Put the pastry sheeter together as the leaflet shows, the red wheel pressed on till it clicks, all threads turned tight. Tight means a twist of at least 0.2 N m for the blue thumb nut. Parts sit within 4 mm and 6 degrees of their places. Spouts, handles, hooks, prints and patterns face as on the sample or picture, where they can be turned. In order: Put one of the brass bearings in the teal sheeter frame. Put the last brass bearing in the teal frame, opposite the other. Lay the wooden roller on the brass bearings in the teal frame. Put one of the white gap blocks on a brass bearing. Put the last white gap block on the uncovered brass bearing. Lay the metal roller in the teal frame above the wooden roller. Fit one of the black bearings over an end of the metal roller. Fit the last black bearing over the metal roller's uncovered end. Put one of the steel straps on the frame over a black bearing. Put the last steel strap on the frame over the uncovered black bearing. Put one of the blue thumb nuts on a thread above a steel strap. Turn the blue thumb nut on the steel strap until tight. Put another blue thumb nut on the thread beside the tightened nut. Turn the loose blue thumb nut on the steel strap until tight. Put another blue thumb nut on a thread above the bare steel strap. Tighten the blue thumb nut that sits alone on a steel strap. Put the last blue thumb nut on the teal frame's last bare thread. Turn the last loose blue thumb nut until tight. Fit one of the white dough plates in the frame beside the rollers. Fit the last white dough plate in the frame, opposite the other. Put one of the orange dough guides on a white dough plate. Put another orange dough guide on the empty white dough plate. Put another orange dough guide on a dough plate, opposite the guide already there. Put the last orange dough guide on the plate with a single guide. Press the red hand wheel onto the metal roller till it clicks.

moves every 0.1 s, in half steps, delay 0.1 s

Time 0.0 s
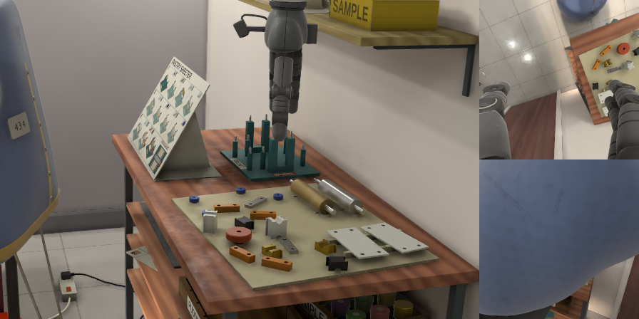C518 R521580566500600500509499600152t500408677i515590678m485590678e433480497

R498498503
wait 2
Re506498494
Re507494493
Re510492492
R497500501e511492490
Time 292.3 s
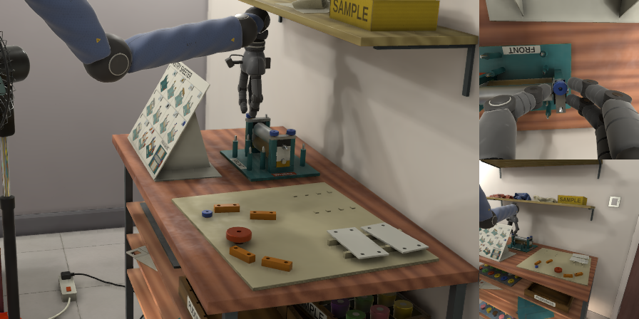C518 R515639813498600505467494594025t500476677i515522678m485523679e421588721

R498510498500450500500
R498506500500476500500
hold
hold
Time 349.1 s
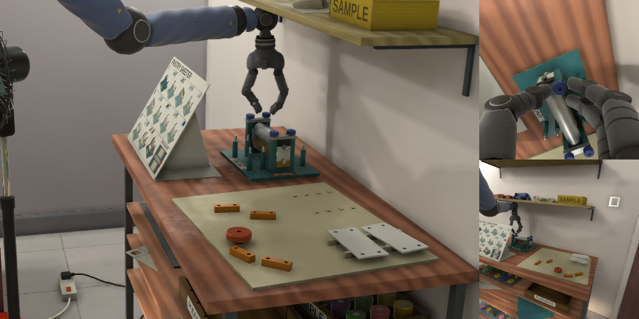C518 R526639817505600499600495499023t500477676i515522678m485522677e431574731

R498498496502388502500
R498496496502388500500
R498498496502390500500
R500496498502390500500
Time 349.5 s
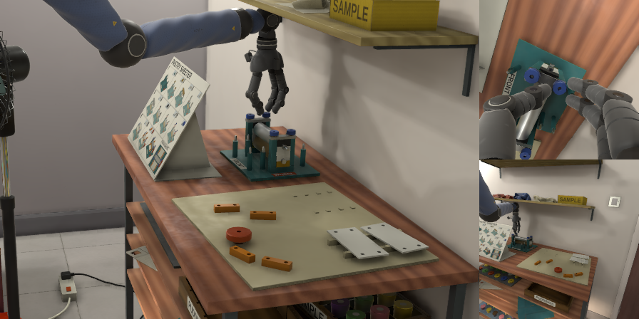C518 R526639817504600503568495573024t500476676i515522678m485522677e430580725

R500496498500390500500
R500496498500390502500
R500496498500390502500
R500498498502396500500
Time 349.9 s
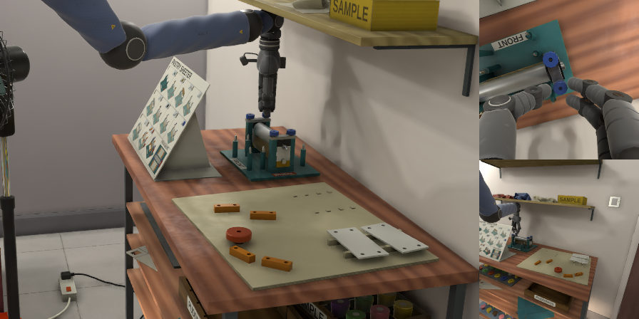C518 R527639817500600504493496600024t500476676i515522678m485522677e431580724

R500502500502420500500
R500508500500450502500
R498506498500478500500
R498500498500494500500
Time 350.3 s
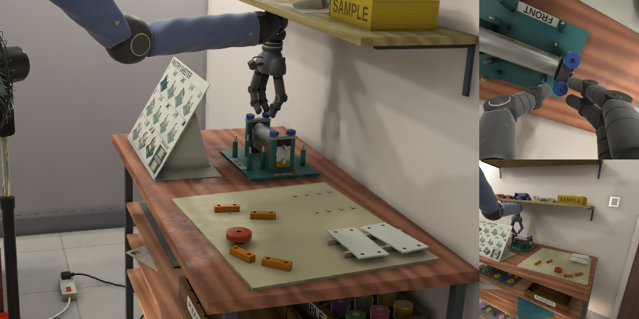C518 R527641817496600504438495578024t500476676i515522678m485522677e434576725

hold
Rt500504500i500496500m500497500
hold
Rt500504500i500496500m500497500
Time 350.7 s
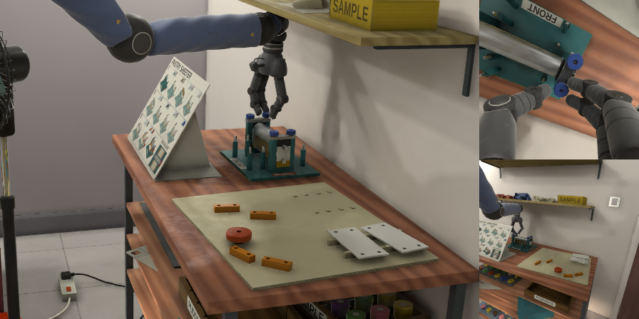C518 R527641817496600503436495576023t500477676i515522678m485522677e434576725

Rt500503500i500497500m500497500
Rt500504499i500496499
Rt500510496i500492497m500493498
Ri500492497
Rt500510496i500491497m500493497
R496494498500508500500t500508497m500494498
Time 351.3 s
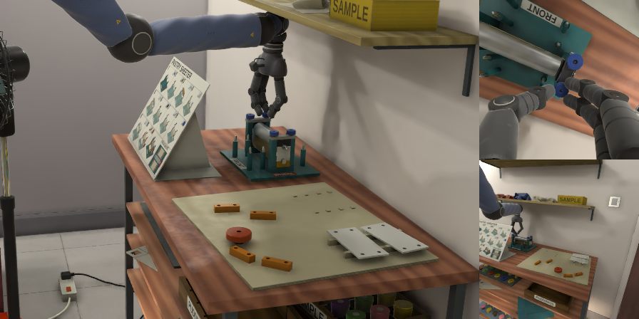C518 R527641817496600503436495577013t500482675i515518678m485518677e434576725

R496494498500544500500
R494496499500582498500i500493498
R494496499500602498500
R494496499500606498500t500509497i500492498m500494498
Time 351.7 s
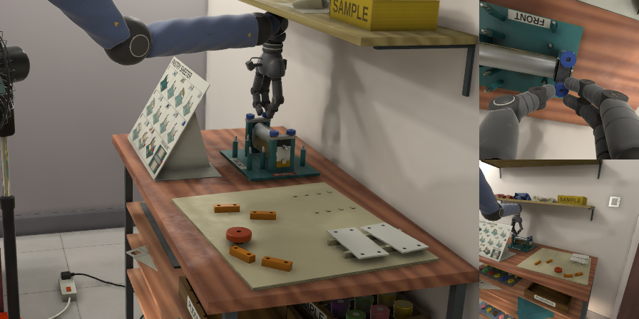C518 R527641817497600504462495593013t500482676i515517678m485517677e432578724

R494496501500608498500t500510496i500491497m500493498
R494496501500606498500
R496496502500604498500
R496496504500604500500t500510496i500493497m500495498
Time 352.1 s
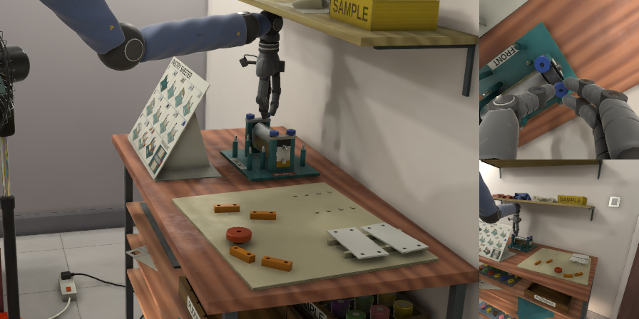C518 R526641817501600505540495592012t500482676i515517678m485516677e429581724

R496496504498606500500t500509497i500494498e509470531
R498496504498608498500m500496499
R498496504498608498500t500508497
R498496504498606498500i500495498m500497499
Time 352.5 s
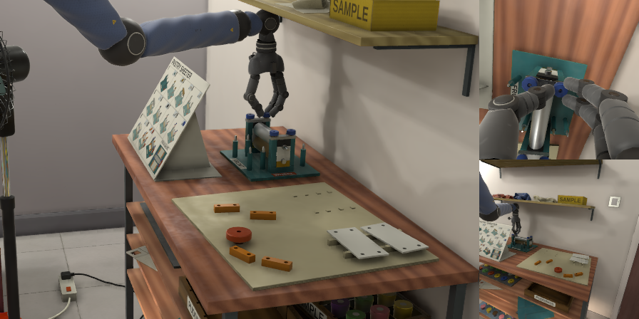C518 R526641817504600503593495536012t500481676i515516677m485516677e430578728

R500496504498604500500t500508497
R500496504500606500500i500496499
R502496502498606498500m500498499
R500496502498598498500
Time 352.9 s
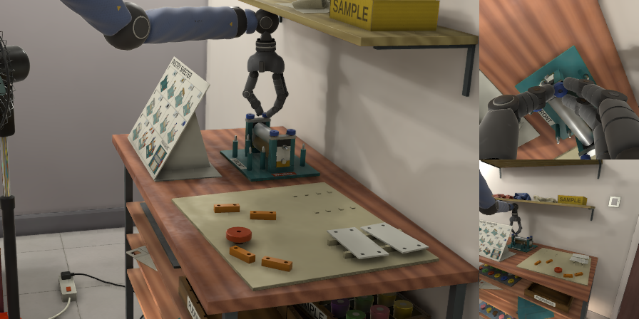C518 R526641818504600499591496460013t500481676i515516677m485516677e431569736

R500496502498562500500
R500496500498522500500
hold
hold
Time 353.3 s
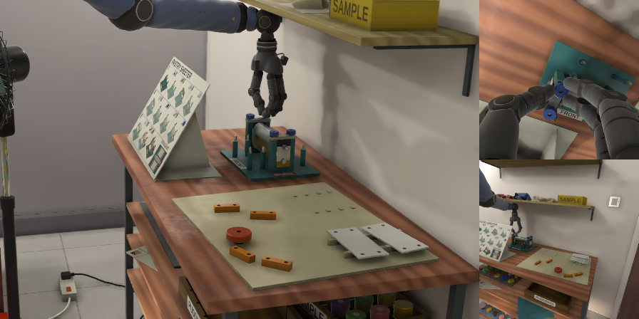C518 R526641818503600496563496422013t500482676i515516678m485517677e432559744

R498494498t500504499i500498499m500498499
R498492500500496498500t500501500i500499500m500500501
R498488500500484500500t500498500i500501500m500502500
R498482498500464500500t500497500i500503500m500503500
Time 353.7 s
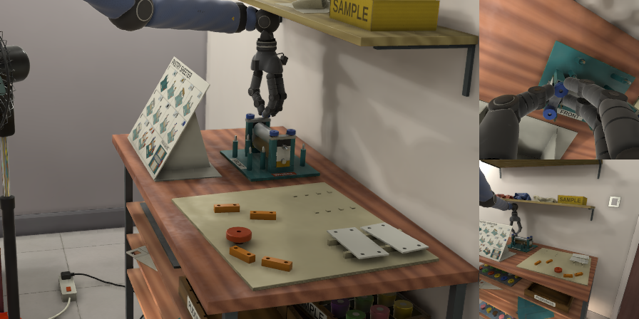C518 R526641818503600496563495423013t500481676i515517678m485518677e432560744

R498484496500432500500t500496500i500504500m500504500
R497488494500404500500t500497500m500503500
R495492489500390500500t500498500i500503500
R495496491500388500500t500498500i500502500m500501500
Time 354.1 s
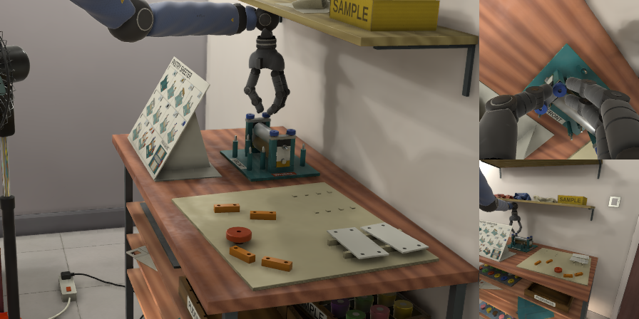C518 R526639818505600498591495458021t500478676i515520678m485521678e432567737

R499498492502388500500i500502500
R498498496502388502500
R498498496502388502500m500501500
R498496496502388500500
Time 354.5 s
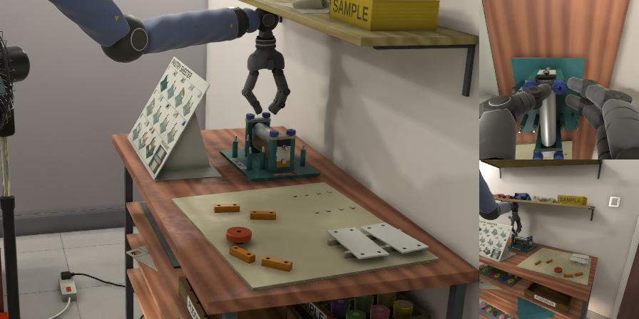C518 R526639817505600501592495538024t500476676i515523678m485522678e430577727

R498498496502388500500
R500496496502390500500
R500496496500390500500
R500498498500390500500
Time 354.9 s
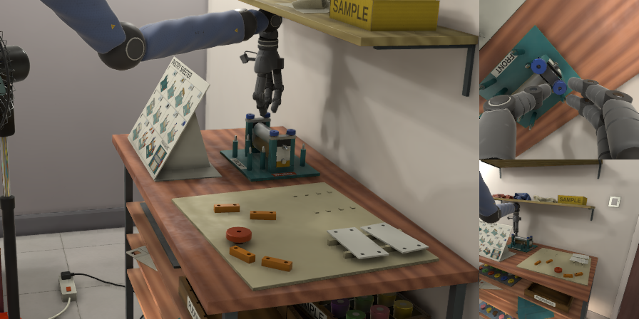C518 R526639817502600505534495594025t500476676i515523678m485523678e429581724

R500496500500390502500
R500498500500396502500
R500502500502422500500
R498508498502450500500
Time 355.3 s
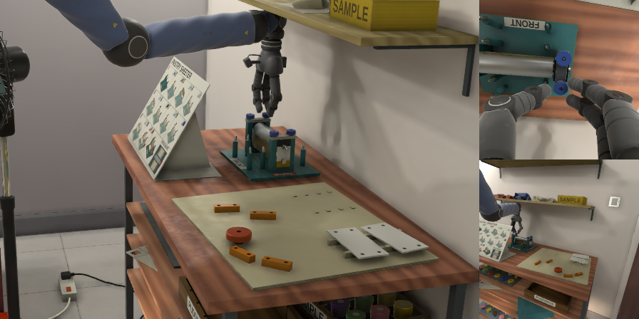C518 R527640817498600504456496590025t500476676i515523678m485523678e432578725

R498506498500476500500
hold
hold
Rt500504500i500496500m500497500
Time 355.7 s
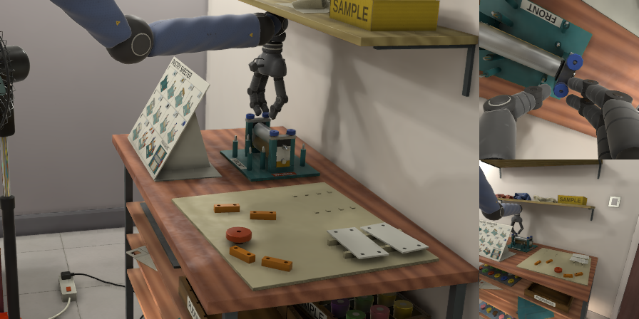C518 R527641817497600503436495577025t500476676i515523678m485523678e434577725

Ri500495500m500496500
Rt500504500i500495500
Rt500503500m500496500
Rt500504498i500496498m500497499
Rt500509497i500492497m500494498
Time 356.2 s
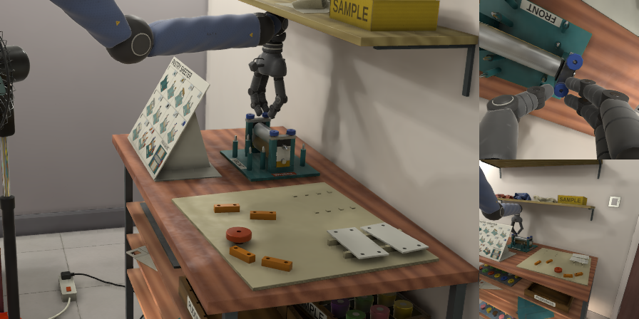C518 R527641817497600504437495577016t500480676i515519678m485519678e434577725

hold
Rt500509497i500493498m500494498
R498494498500506500500i500492498m500494498
R496496498500542500500
R494496499502584500500t500507497
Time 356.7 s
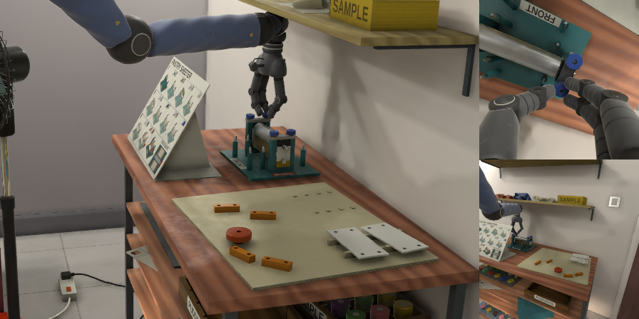C518 R527641817497600504441495581013t500483676i515518678m485518677e434577725

R494496499500602498500
R494496501500606498500m500494498
R494496501500606498500t500509497i500492497m500493498
R494496501500606500500t500509497m500494498
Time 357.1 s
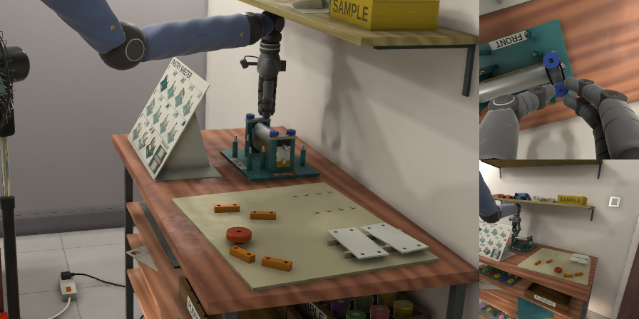C518 R526641817500600506512494599012t500482676i515517678m485517677e430580724

R496496502500606500500m500495499e502482518
R496496502498606498500t500508497i500494498m500496499
R496496502498604498500i500495498m500497499
R498496504500606498500t500507497
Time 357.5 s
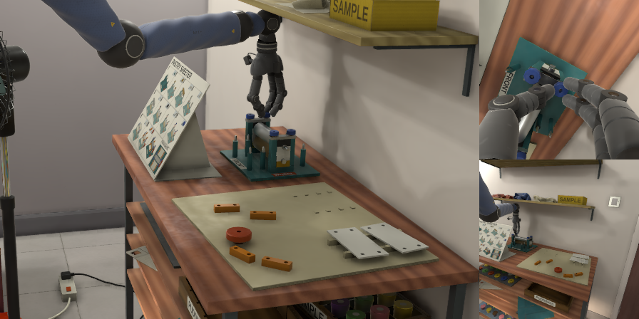C518 R526641817504600504578495562012t500482676i515516678m485516677e429580726

R498496504500606500500t500507498i500496499m500498499
R500496502498606500500t500507498
R500496504498604500500t500508497e513432562
R500498504498604498500
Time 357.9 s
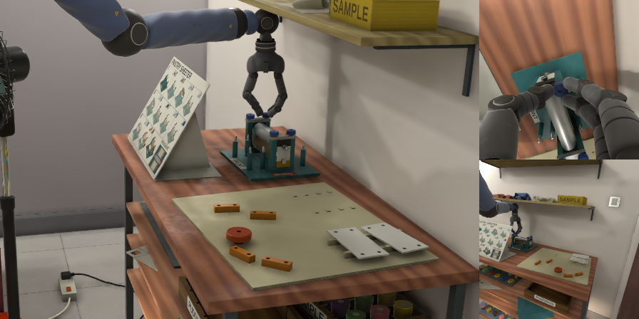C518 R526641817505600500599495488013t500481676i515516678m485516677e430574732

R500496504498606498500t500507498i500497499
R500496502498598500500m500499500
R500496500498562500500t500507498m500498500
hold
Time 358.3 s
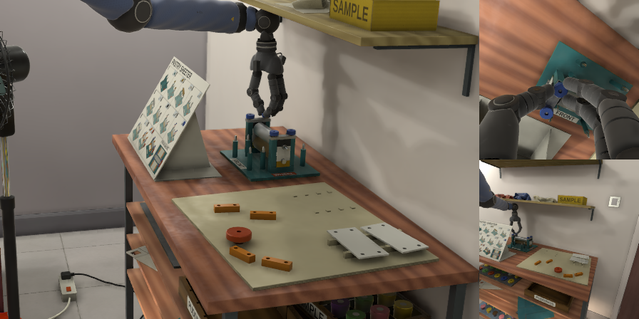C518 R526642818503600497566496425013t500481676i515516677m485517677e432560744

hold
hold
R498490500t500505498m500498499
R498488500500498498500t500502500i500499500m500499500
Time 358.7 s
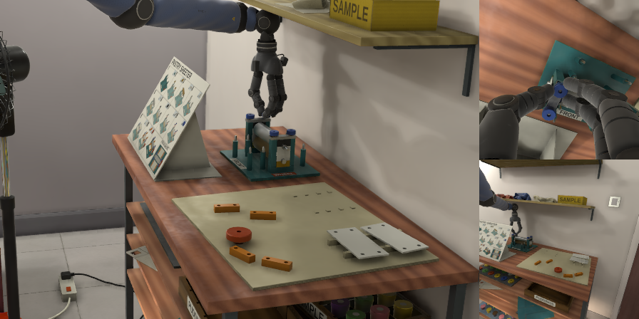C518 R526642818503600496563495423013t500481676i515516677m485516677e432558745

R498482500500484498500t500499500i500501500m500501500
R498478500500466500500t500498500i500503500m500503500
R496480496500434500500t500497500i500504500m500503500
R497484494500406500500t500497500i500504500m500503500
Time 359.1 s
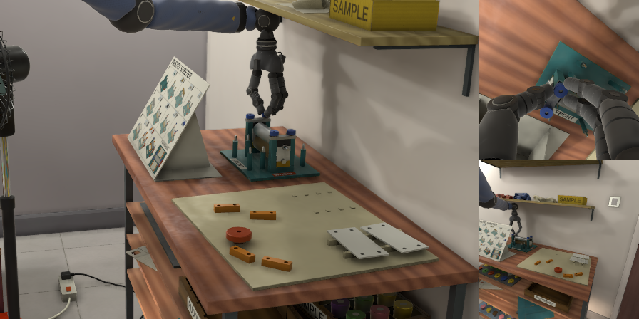C518 R526640819504600497576495435017t500479677i515517677m485519678e432560744

R497490490500392500500
R499496490500388500500t500499500i500503500m500502500
R501498492502388500500t500499500m500502500
R501500494502390502500i500502501
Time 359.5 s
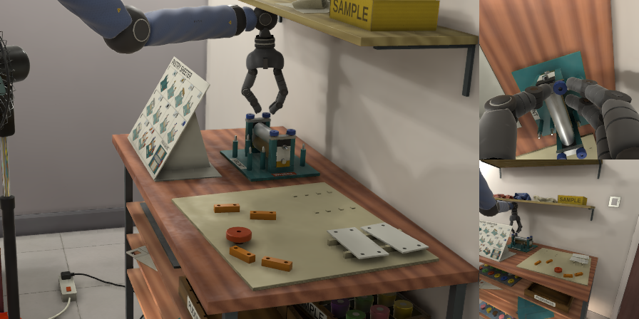C518 R526639817506600500599495508022t500476677i515521677m485521678e431572733

R500498496502388500500
R498496496502390500500
R498496496502390500500
R500496496502390500500
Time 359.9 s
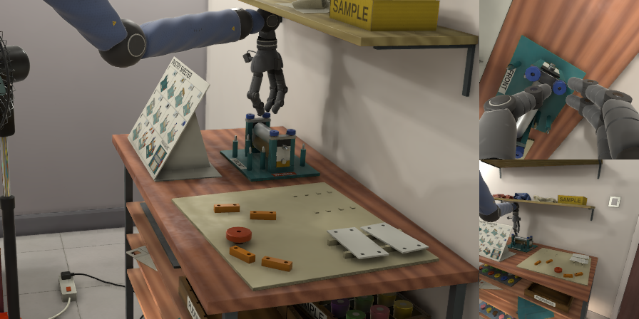C518 R526639817503600504562495579025t500476677i515523678m485523678e430579726

R500496496500390500500
R500496498500390502500
R500496498500392502500
R500498500502396500500
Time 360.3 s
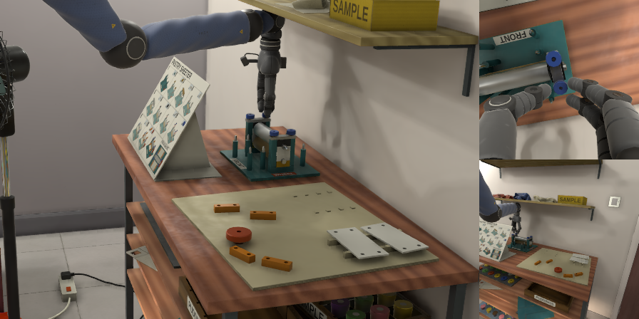C518 R527639817499600504484495599025t500476677i515523678m485523678e430580724

R500502500502420500500
R498508500500450500500
R498506498500478500500
hold
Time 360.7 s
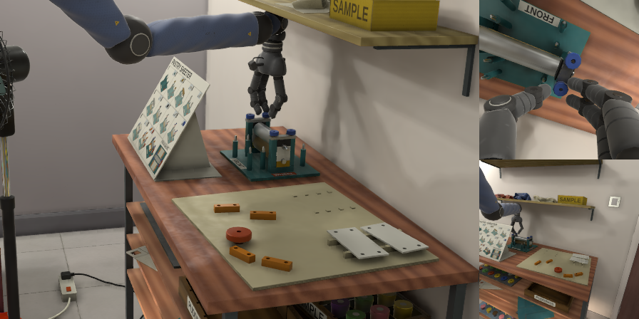C518 R527641817497600504438495578025t500476677i515523678m485523678e433577725

hold
R496494498500500500500t500504500i500495500m500496500
Rt500505500i500494500
R498496500t500505500m500496500
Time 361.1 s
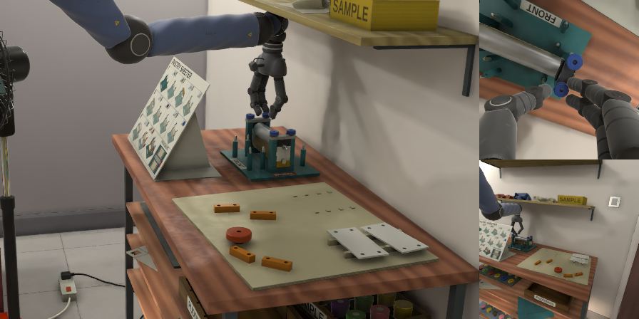C518 R527641817497600504437495577021t500478677i515521678m485521678e433577725

Rt500503499i500498499m500499500
Rt500506497i500495497m500495498
Rt500504498i500496498m500497499
R496496500500508500500
R496494498500544500500t500505498i500494498m500496498
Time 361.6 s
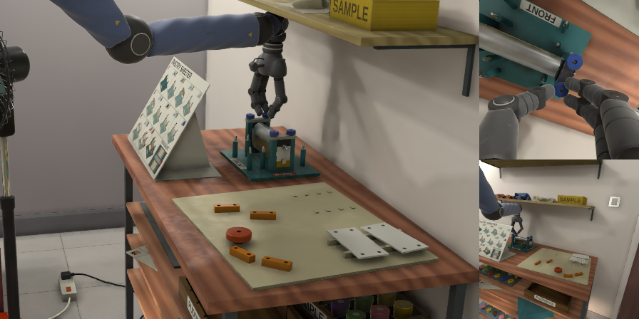C518 R527641817496600504437495578014t500482676i515518677m485518677e434577725

R494494497500582500500t500507497i500493498m500494498
R494496499500600498500t500508497
R494494501500606498500t500509496i500492497m500493498
R494494501500606498500t500511496i500491497m500493498
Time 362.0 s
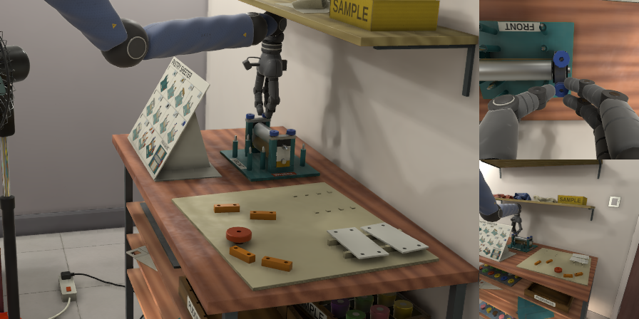C518 R527641817498600505482495598012t500482675i515517677m485517677e431579724

R494496501500606498500
R496496502500606498500t500512496i500491497m500493498
R496496502500606500500t500511496
R498496504498606500500t500510496i500492497m500495498e510466535
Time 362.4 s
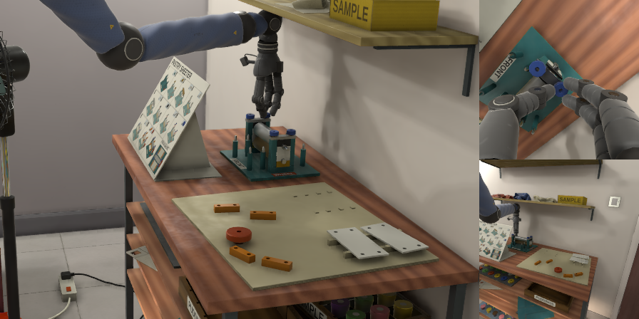C518 R526641817503600505557494582011t500482676i515516677m485516677e429581725

R498496504498606500500t500509497i500493498
R498496504498604498500t500508497i500495498m500497499
R500496504498604498500t500506498i500498500m500499500e510442553
R500496502498606500500
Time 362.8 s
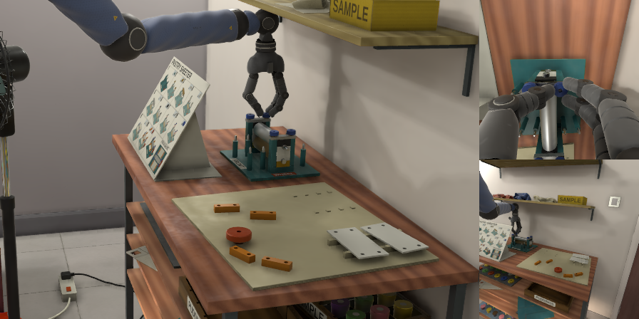C518 R526641817505600502598495517011t500482676i515515677m485515677e430575730

R500496502498606500500
R500498504498604498500i500498499
R500496502498596498500
R500496500498562500500t500506498
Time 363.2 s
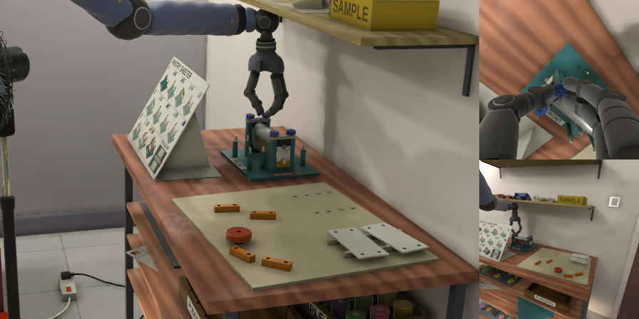C518 R526641818504600498582496443012t500481676i515515677m485516677e431563742

Ri500497499
R494496495500502500500t500508497i500495499m500497499
Ri500496499
hold
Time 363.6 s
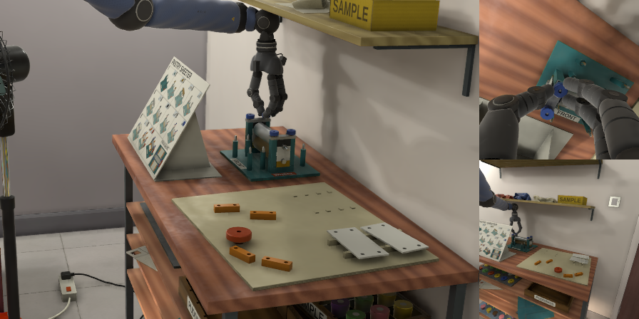C518 R526642818503600497568495426013t500481676i515516677m485516677e431559745

Ri500495499
hold
Rt500505498i500497499m500498499
Rt500501500i500499500m500499500
Rt500499500i500501500m500501500
Rt500498500i500503500m500503500
Rt500497500i500504500m500504500
hold
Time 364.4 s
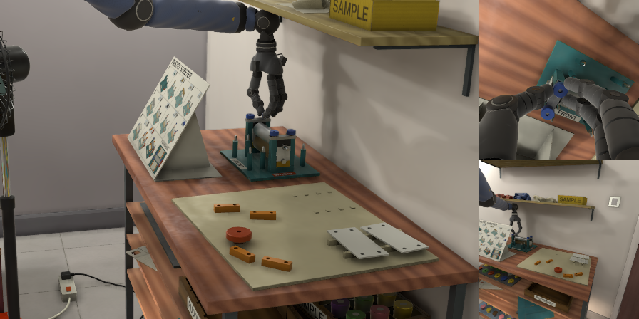C518 R526642818503600496567495426016t500479676i515517677m485518677e431559745

hold
Ri500502500
R496496498500496500500
R498496498500482500500
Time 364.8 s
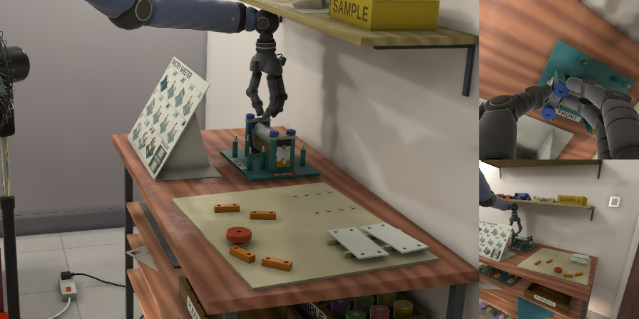C518 R525642818503600496568495427021t500477676i515521677m485520677e431559745

R498494496500462498500
R498492496500442498500m500501500
R497492494500434500500t500499500
R497486494500442500500m500501500
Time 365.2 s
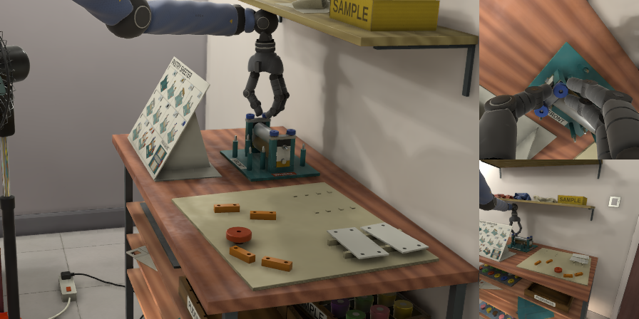C518 R526642818505600498588495452022t500477676i515521677m485521677e431564741

R497484494500448500500m500501500
R496486498500432500500i500501501m500501501
R496492496500412500500t500499500m500501501
R497494494502402500500i500501501
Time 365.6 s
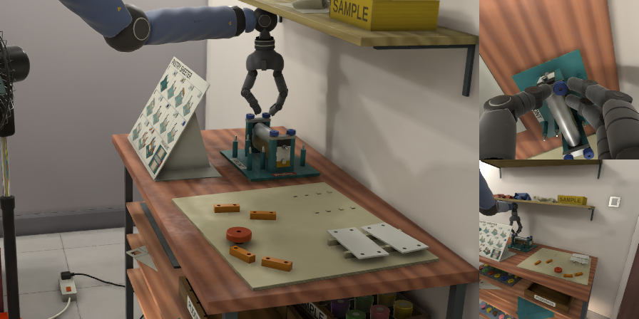C518 R525640818505600499600495499023t500476676i515522678m485522678e431571734

R499494494502400502500m500501500
R499496494500402502500
R500496496502402500500
R498498496502402500500
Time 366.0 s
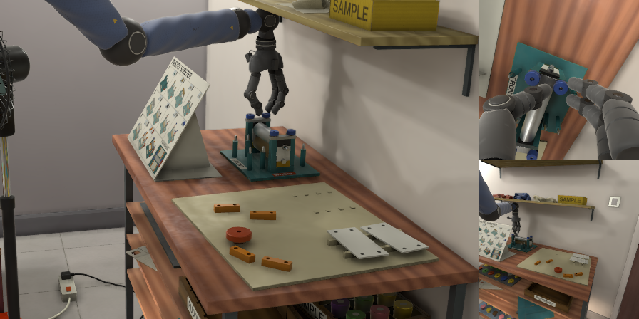C518 R526640817504600502574496567025t500476676i515523678m485523678e430578727

R498496498502402500500
R500496498500402500500
R500496498500402500500
R500494498502402502500
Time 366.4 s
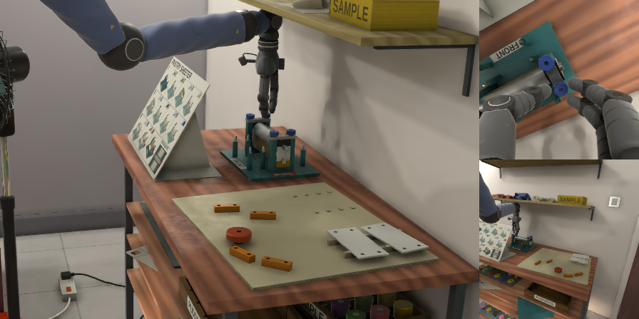C518 R526640816501600504510495599025t500476676i515523678m485523678e429581724

R500496498502402502500
R500496500500402500500
R500496500500402500500
R500494500500402500500
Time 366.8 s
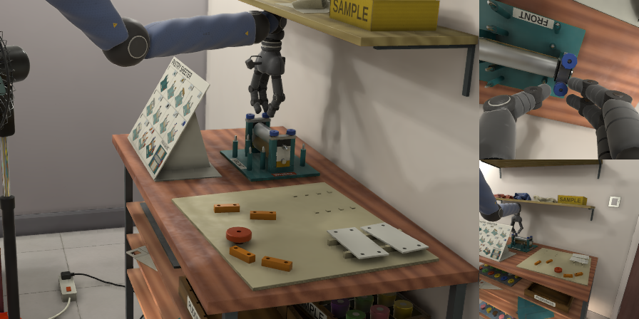C518 R526640817497600504441495581025t500476676i515523678m485523678e432578724

R500498500500408502500
R500504500500432502500e531468507
R498508500502458502500
R496506500502480500500
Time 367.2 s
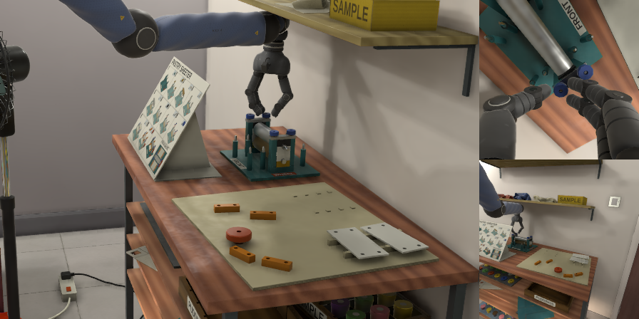C518 R527641817495600501406495534025t500476676i515523678m485523678e437573726

hold
hold
Rt500504500i500495500m500495500
hold
Rt500504500i500495500m500495500
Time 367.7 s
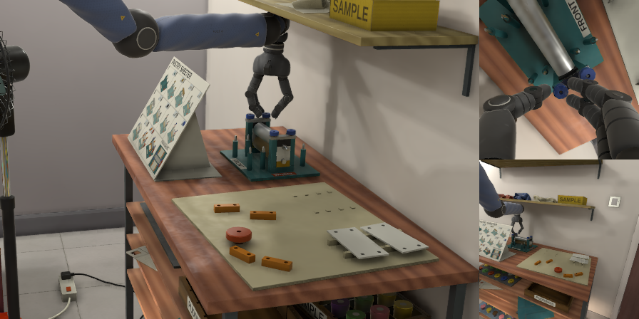C518 R527642817495600502404495529024t500476676i515522678m485522678e437573726

Rt500501500i500499500m500499500
Rt500506498i500495498m500494498
Rt500507497m500494497
Rt500508497i500494498m500492497
Rt500508497m500492497
R496494500500514500500t500509497i500494498m500490497
